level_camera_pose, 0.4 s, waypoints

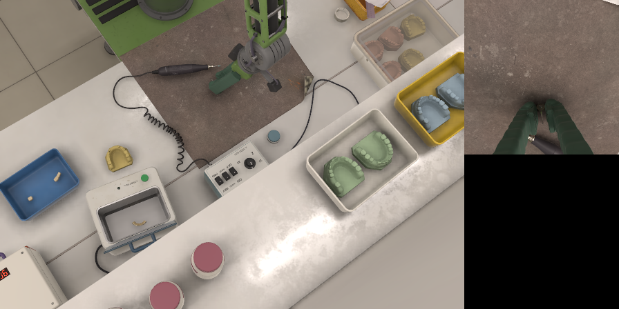R 52 1331 647, -29 94 19, -54 0 -84, 13. Camera 1356, 6 95 31, 100 -6 0
R513833412471594519446500416013

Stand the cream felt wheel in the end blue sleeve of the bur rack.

R514820411486599506438496422012
